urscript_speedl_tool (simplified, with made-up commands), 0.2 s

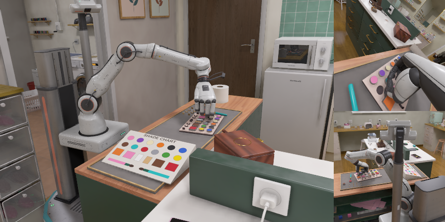R 208 515 1347, 2 100 0, -2 0 -100, 0, tips 24 56 153, 27 73 154, 9 61 97, -14 58 87, -30 57 78. Base. Camera 535, -1 33 95, 100 4 0

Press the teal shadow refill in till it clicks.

speedl(in_tool([0.001, 0.001, -0.016, 0.00, 0.00, 0.00]), a=5)
rq_move(255)
set_thumb([0.000, 0.000, 0.000])
set_index([0.000, 0.000, 0.000])
set_middle([0.001, 0.001, -0.016])
set_ring([0.001, 0.001, -0.014])
set_little([-0.004, 0.004, -0.012])
set_base([0.000, 0.000, 0.00])
